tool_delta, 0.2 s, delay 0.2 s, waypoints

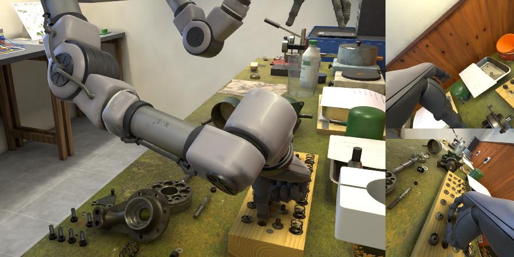R 128 362 557, 0 100 0, 52 0 85, 2, tips 15 36 107, 22 63 109, 5 44 70, -11 40 63, -27 38 57. L 286 84 921, 0 100 0, -93 0 37, 96, tips 15 12 123, 26 -105 124, 5 -106 125, -16 -106 122, -40 -102 103. Base. Camera 405, 0 35 94, 100 0 0

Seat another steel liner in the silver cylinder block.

R500500490500500500498t500501499i500497499m500500500r500500499l500500500 L500500500 B500500500
